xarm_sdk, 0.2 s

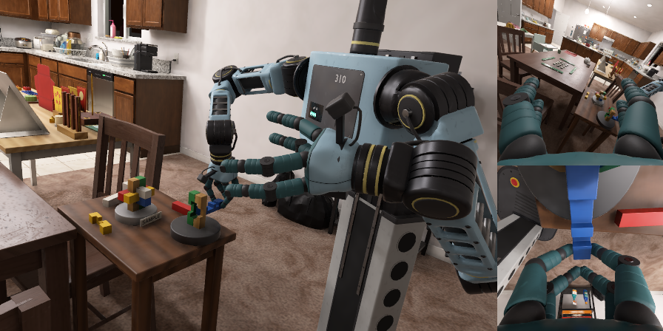R 263 -244 824, -19 -16 -97, 53 -85 3, 17, tips 18 -14 131, 19 19 131, -19 5 127, -19 -5 127. L 406 268 1125, 65 -76 -7, -69 -63 36, 112, tips 19 66 131, 19 -66 131, -19 -66 131, -19 66 131. Base. Camera 602 697 1251, -38 -88 -30, -92 36 11
right.set_servo_cartesian([262.8, -243.7, 824.5, 178.1, 14.0, 31.5])
right.set_gripper_position(128)
right.move_thumb(18.4, -14.2, 130.6)
right.move_index(18.6, 18.8, 131.4)
right.move_middle(-18.6, 5.2, 127.2)
right.move_ring(-18.6, -5.1, 127.2)
left.set_servo_cartesian([406.3, 267.8, 1125.3, 101.3, -68.7, 30.0])
left.set_gripper_position(850)
left.move_thumb(18.6, 66.1, 131.0)
left.move_index(18.6, -66.2, 131.0)
left.move_middle(-18.6, -66.2, 131.0)
left.move_ring(-18.6, 66.2, 131.0)
base.move(0.0, 0.0, 0.0)

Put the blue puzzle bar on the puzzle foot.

right.set_servo_cartesian([268.6, -240.7, 824.6, 178.1, 13.9, 31.5])
right.set_gripper_position(17)
right.move_thumb(18.4, 5.8, 121.6)
right.move_index(18.6, -15.2, 113.4)
right.move_middle(-18.6, -13.9, 115.2)
right.move_ring(-18.6, 14.4, 115.1)
left.set_servo_cartesian([406.3, 267.7, 1125.3, 101.2, -68.7, 30.0])
base.move(0.1, -0.2, 0.0)
